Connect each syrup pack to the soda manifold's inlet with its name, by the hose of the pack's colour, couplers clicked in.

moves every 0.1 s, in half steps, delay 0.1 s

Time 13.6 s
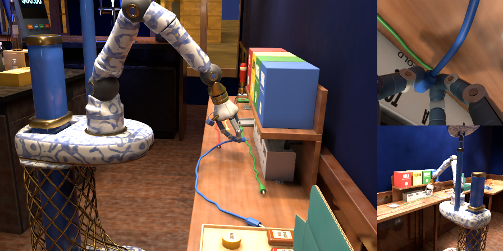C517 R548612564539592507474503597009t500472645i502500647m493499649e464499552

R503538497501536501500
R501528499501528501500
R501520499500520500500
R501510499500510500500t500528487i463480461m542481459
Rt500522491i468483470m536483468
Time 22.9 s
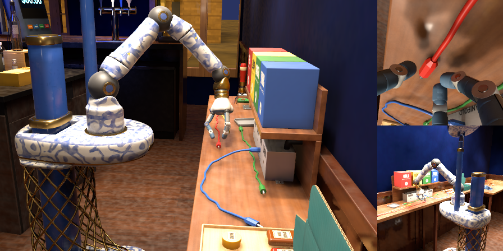C517 R538619595503590457599491489022t500461646i508504647m492504647e476509613

R500526489503498500500
R500532489t500505500
R500528492t500506500
R501520496t500506500
R501512499t500506500
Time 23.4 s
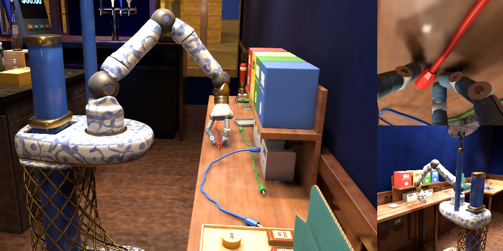C517 R538625593503591458599492490016t500466647i507503648m493503648e479511613

Rt500506500
Rt500506500
R501506499t500506498i491495495m510495495
Rt500519492i476486481m525486481
Rt500530484i464480465m536480464
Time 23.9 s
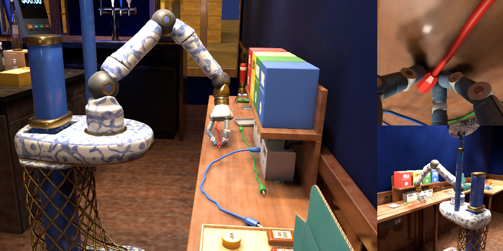C517 R538626593503591458599492490012t500471647i506503648m494503648e480512613

Rt500532482i462479459m539479458
hold
hold
Rm538479459
R501492499
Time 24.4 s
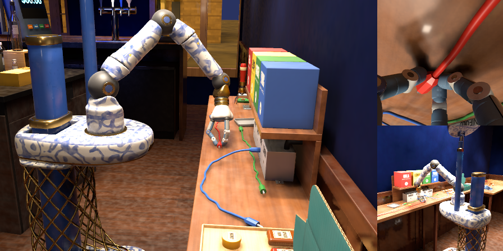C517 R538626593503591458599492490008t500474645i505502647m495502647e480512613

R501476499
R505456491500490497500t500528485i464480463m536480463
R512440481500478497500t500523490i469483473m531483472
R519428468498466496500t500522490i470484474m530484473
R525418460498456496500m530484474
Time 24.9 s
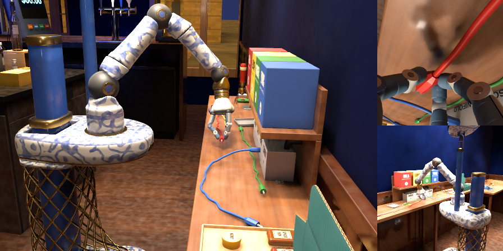C517 R541616591509591459600490500008t500474645i505502647m495502647e476507610

R526418458498450496500
R525428463498448496500t500523489i469483471m532483471
R522446471499448499500t500526487i466481467m535481467
R517464483497448500500t500529485i463480462m537480462
R511486494497448500500t500530483i462479459m538479459
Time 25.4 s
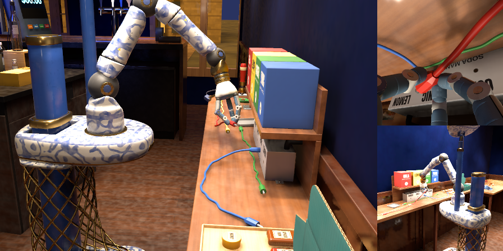C517 R547599582528590466591487540008t500474645i505502647m495502647e464495597

R509504505497448503500
R506520511496448504500t500528485i464480463m536480463
R505530513496448504500t500525488i467482468m534482468
R506536511496448504500t500521491i470484474m530484474
R507542510496448504500t500524488i467482469m533482469
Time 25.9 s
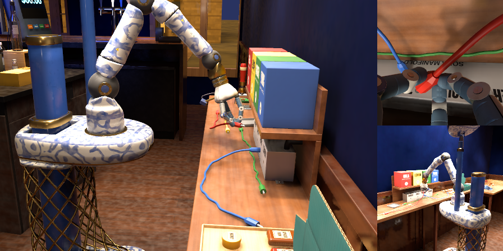C517 R550601584539589479563491577008t500475645i505502647m495502647e463493591

R510550510494448503500t500524489i468482471m533482470
R513554510494448503500t500525488i467482469m533482469
R512552508494452503500t500527486i465481465m536481464
R510546507494460503500t500530483i462479459m538479459
R506536506496468502500
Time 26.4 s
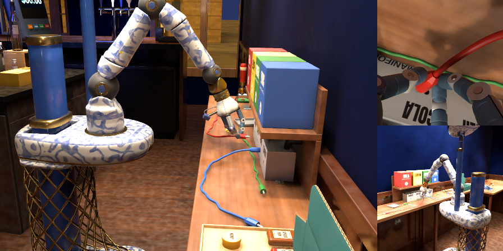C517 R553615587543590494519498598008t500475645i504502647m495502647e471497585

R506526503497478500500t500528485i464480463m537480463
R503514500499486501500t500522490i470483473m532483472
R501506501t500521491i471484475m530484474
Ri471484474
hold
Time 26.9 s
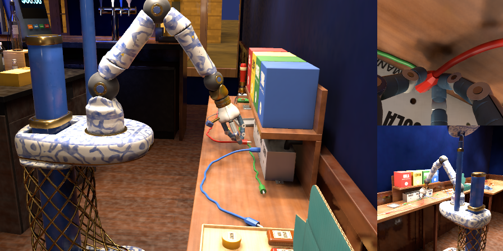C517 R554620588543590498504500600008t500474645i504502647m495501647e476500581

hold
R506494500500494503500t500522490
R511488500500490503500
R516486498500488503500
R516490501502490504500
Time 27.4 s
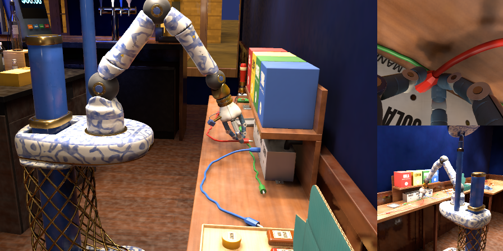C517 R555618588542591500500500600008t500474645i504502647m495501647e476501578

R517494500
R513498498
R510498498
R508498500
R508500500
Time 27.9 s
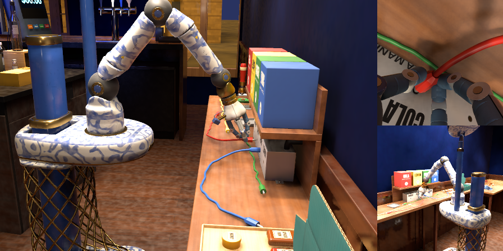C517 R559617588540592502496500600008t500474645i504502647m495501647e478502573

R508500500
R508500500
R507500498
R510500498t500523489i469483472m532483471
R513498498t500526487i466481467m535482467
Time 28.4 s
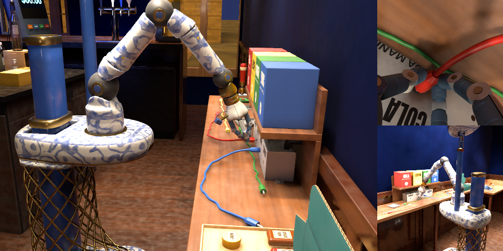C517 R561617588540592502496500600008t500474645i505502647m495501647e479503573

R516498498t500529484i463480462m537480461
R514500497t500531483i462479460m538479459
R516500498
R518500498t500530484
R521500498
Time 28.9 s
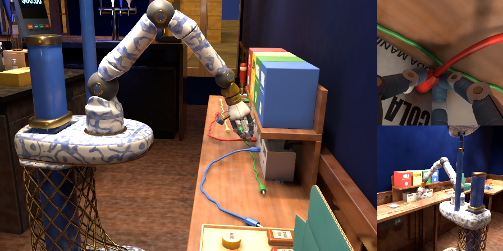C517 R562617587539592502497500600007t500475645i505502647m496501647e480504572

R521500498
hold
R516500498i462479459
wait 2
R507500498
R501500499
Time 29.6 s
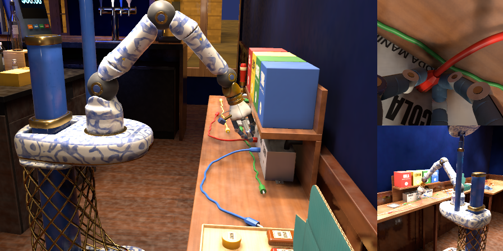C517 R564617587539592501497500600007t500475645i505502647m496501647e481505572

R497500500
R494500500
hold
Rt500525488i467482468m534482468
Ri468482469m533483469
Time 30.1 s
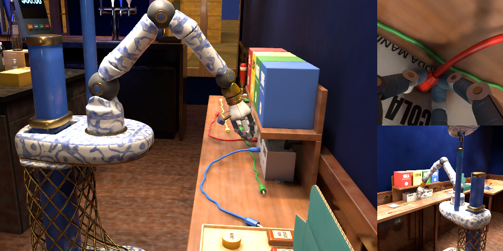C517 R563617587540592502496500600008t500475645i504501647m495501647e480504572

Rt500527486i465481465m536481464
Rt500523489i470484473m530484473
Rt500508497i489494493m512494493
Rt500499500i501500500m499500500
Rt500499500i501500500m499500500
Rt500499500i501501500m499500500
Rt500498500i501501499m499500499
Rt500494500i505503499m495503499
Rt500488500i513508499m485509498
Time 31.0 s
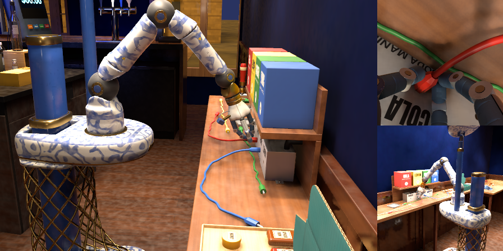C517 R563617587540592502496500600014t500471646i507503647m492503648e480504572

Rt500491501i517511500m481512498
Rt500496501m487509500
Rt500501501m494505501
R501500501t500503500
R499498504t500504500m496502501
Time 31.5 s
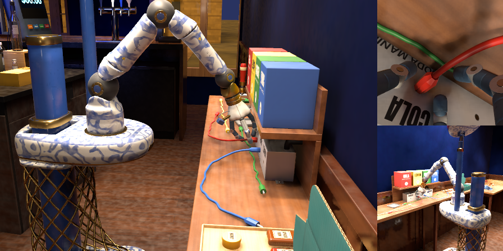C517 R562617587540592502496500600045t500462647i523514647m478513646e480504572

R490492504500498500500t500504500
R477484503t500505500m496501501
R459470505500494500500t500504500m499500500
R448460514500488500500t500504500m501499500
R453466538501472499500t500503500
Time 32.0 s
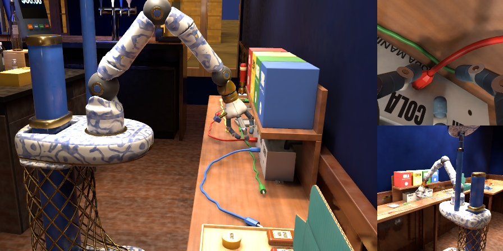C517 R559615588540591502495500600044t500468647i525514647m474515647e475501572

R466484564503454497500
R479500580504444496500
R488508585504442496500
R489510587504440496500
R491512588506440497500
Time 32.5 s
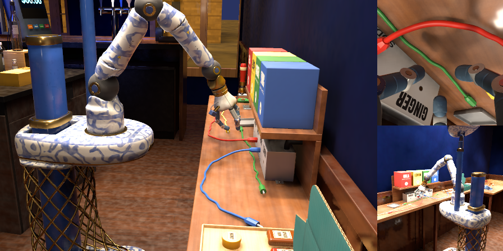C517 R550610605539590519457499590041t500471646i525514647m475514647e471499566

R492512586507440496500
R495512586508442497500
R498514586507442498500
R506518583507444498500
R526526569507454498500
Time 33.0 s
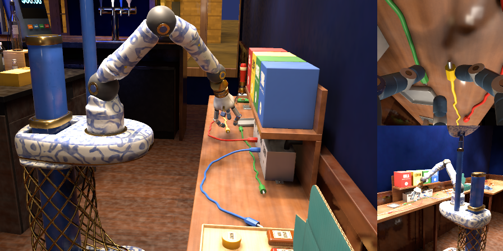C517 R547613628525588541417498556041t500471646i525514647m475514647e483512556

R544532547504470498500
R546532527503484500500
R537524513501492499500
R520512505
R507506501
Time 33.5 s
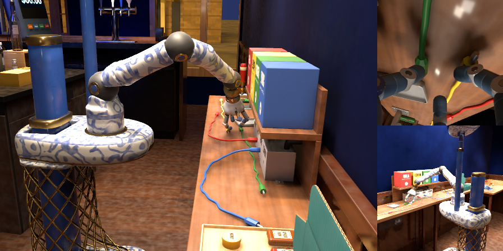C517 R555619639514586549406497534040t500471646i523513646m475514647e496530555

Ri503501501
hold
Rt500489500i501500501m508496500
Ri491494501m509495502
Rm509495502
